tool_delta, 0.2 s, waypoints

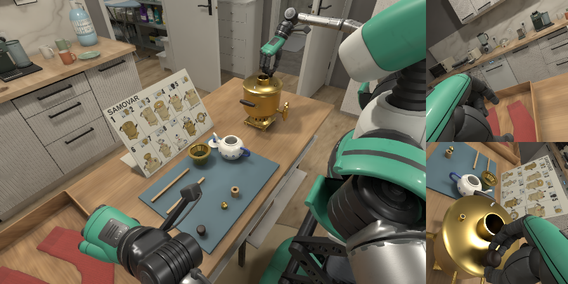R 227 456 996, 0 100 0, -84 0 -54, 22, tips 15 28 124, 24 66 126, 6 64 125, -10 40 66, -22 40 59. L -218 419 241, -34 86 37, 83 46 -31, 32, tips 16 -14 124, 15 -79 126, 6 -44 74, -10 -40 66, -21 -39 60. Base. Camera 699, -4 65 76, 100 6 0

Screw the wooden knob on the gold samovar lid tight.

R500500501500500500484t501507499i499497499m500497499r500500497l501500497 L500500500500500500501t500500500i500500500m500500500r500500499l501500499 B500500500
